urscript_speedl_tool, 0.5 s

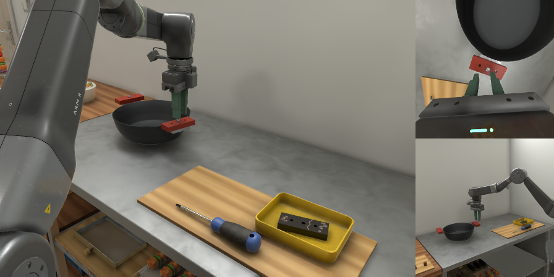R -74 326 895, -2 100 1, 41 0 91, 26. Base. Camera 1312, 0 41 91, 100 -1 0

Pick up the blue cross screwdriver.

speedl(in_tool([-0.152, -0.141, -0.016, -0.02, 0.39, 0.03]), a=5)
rq_move(151)
set_base([0.000, 0.000, 0.000])
